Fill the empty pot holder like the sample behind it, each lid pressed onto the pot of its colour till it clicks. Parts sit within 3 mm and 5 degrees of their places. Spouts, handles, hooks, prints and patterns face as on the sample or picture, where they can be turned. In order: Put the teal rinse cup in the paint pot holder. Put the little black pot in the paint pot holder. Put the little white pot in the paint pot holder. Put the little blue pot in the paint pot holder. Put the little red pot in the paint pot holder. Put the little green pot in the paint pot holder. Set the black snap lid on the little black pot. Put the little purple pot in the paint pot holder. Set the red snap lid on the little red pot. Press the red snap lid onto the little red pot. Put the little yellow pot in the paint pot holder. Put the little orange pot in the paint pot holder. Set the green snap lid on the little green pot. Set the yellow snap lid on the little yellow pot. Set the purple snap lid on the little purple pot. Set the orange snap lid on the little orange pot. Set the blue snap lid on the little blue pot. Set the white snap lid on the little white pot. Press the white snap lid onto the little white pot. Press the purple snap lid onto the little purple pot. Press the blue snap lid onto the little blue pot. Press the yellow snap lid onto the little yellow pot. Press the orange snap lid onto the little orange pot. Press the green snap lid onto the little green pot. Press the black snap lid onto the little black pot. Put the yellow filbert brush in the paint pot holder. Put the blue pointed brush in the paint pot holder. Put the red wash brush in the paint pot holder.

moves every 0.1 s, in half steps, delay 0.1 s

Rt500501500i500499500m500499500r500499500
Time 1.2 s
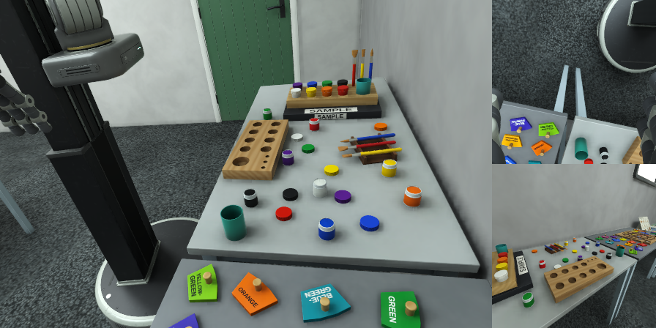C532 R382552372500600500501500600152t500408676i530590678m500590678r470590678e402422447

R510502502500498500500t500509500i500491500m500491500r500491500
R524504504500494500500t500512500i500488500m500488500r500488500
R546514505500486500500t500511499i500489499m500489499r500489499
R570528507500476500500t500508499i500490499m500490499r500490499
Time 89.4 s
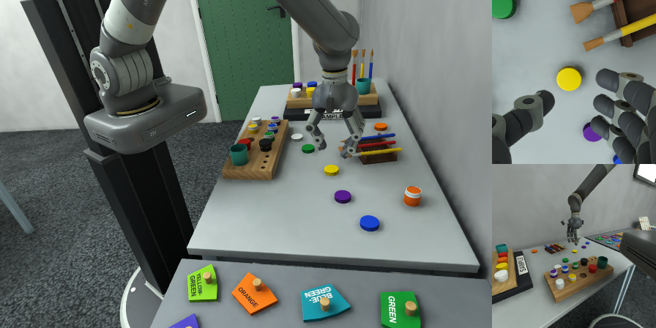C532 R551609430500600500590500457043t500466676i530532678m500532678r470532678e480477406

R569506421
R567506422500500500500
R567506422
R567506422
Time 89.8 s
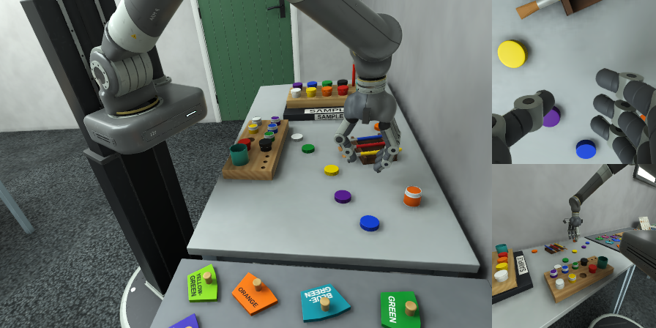C532 R566610412500600500590500457043t500466676i530532678m500532678r470532678e486488400

R566508425
R563508431
R546510447
R528508465
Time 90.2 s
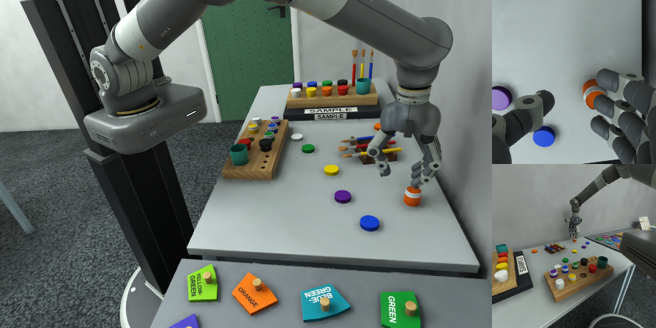C532 R581612396500600500590501457043t500466676i530532678m500532678r470532678e493500398

R512504483
hold
R501500502
Re499504494
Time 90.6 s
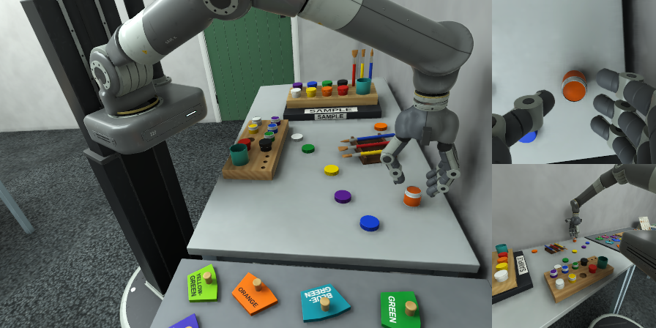C532 R583613393500600500590500457043t500466676i530532678m500532678r470532678e493502398

hold
hold
R500512500
R500524500
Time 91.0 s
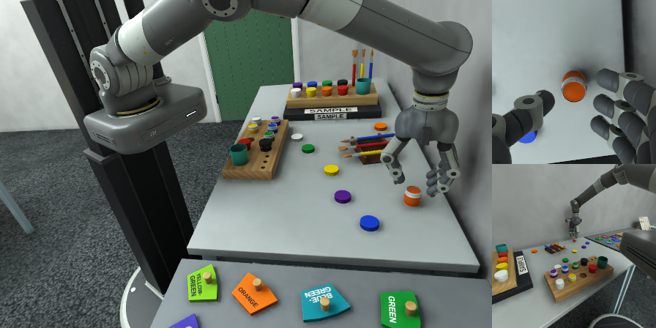C532 R583613393500600500590500457043t500466676i530532678m500532678r470532678e493503397

R500532500
R500532500t500505500i500495500m500496500r500495500
R500522500t500506500m500495500r500494500
R500512500t500506500i500495500m500495500
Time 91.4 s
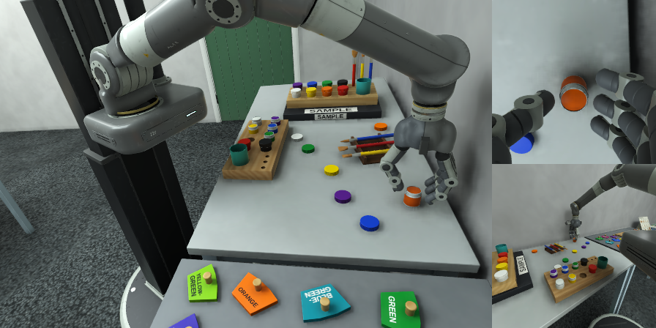C532 R583620393500600500590500457039t500468676i530530678m500531678r470530678e495507396

Rt500506500i500494500m500495500r500494500
Rm500495500
Rt500502499i500499500m500499500r500499500
Rt500505498i500500499m500498499r500499499
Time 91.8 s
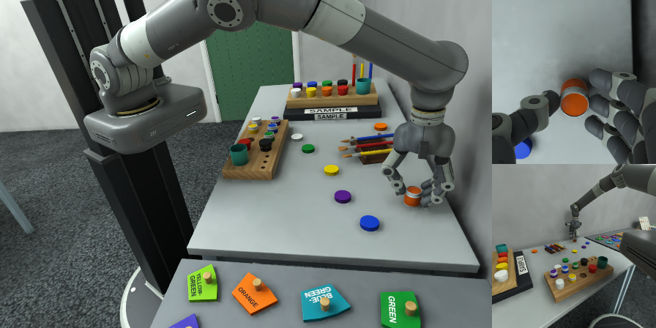C532 R583621393500600500590500457031t500473676i530524678m500527678r470524678e495507396

Rt500506498i500499499m500497499r500499499
Rt500506498r500498499
R498498501m500495498
R495486504t500506498i500497499m500493498r500497499
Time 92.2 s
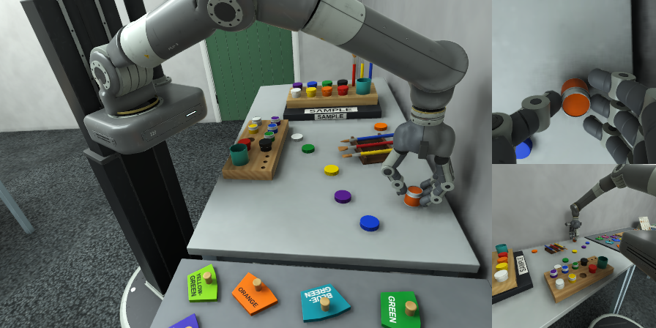C532 R583621393500600500590500457030t500475675i530523677m500528678r470523677e495507396

R487474510
R466472531500498500500i500498500
R445474552501494502500
R431476565501492502500
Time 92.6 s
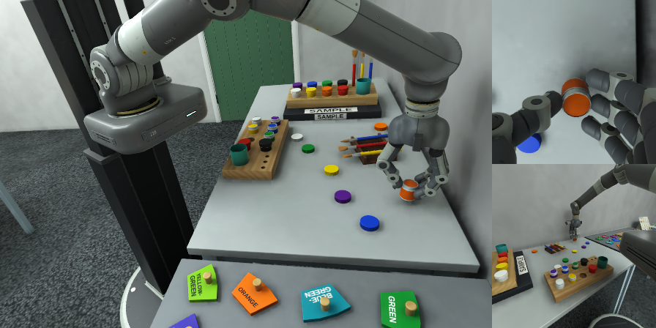C532 R578616398500600500591500458029t500475675i530521677m500528678r470520677e490497397

R425478571500492500500e460434508
R422480574500492500500e460438510
R422482574501492502500
R422482574501490502500
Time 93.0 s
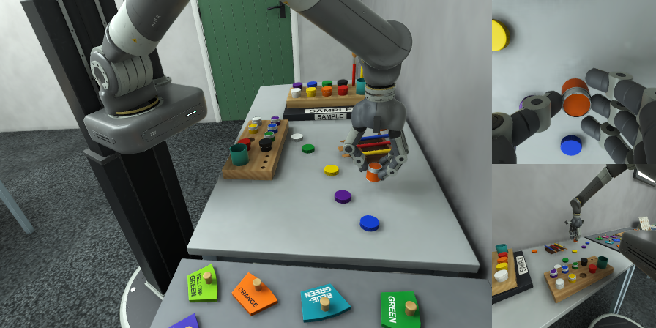C532 R561611414501600499593499464029t500475675i530521677m500528678r470520677e481482400

R422484574501490502500
R422484574501492502500
R422484574501492502500
R424484573501492502500e465462525
